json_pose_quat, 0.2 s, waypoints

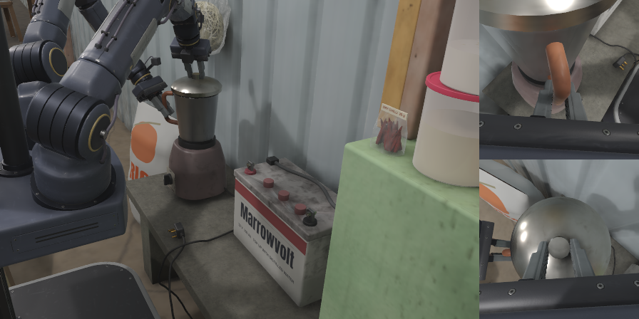R 518 286 415, 31 32 -90, 73 -69 0, 29. L 443 351 277, 39 -59 -71, -84 -54 -2, 15. Camera -42 -975 806, 45 77 -45, 87 -49 3
{"right": {"position": [0.518, 0.286, 0.415], "rotation": [0.089, -0.895, -0.385, -0.209], "gripper": 0.029}, "left": {"position": [0.443, 0.351, 0.277], "rotation": [0.178, 0.808, -0.447, 0.340], "gripper": 0.015}}

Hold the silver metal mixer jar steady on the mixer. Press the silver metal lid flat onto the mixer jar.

{"right": {"position": [0.518, 0.286, 0.405], "rotation": [0.088, -0.895, -0.384, -0.208], "gripper": 0.000}, "left": {"position": [0.443, 0.351, 0.276], "rotation": [0.179, 0.808, -0.447, 0.341], "gripper": 0.000}}
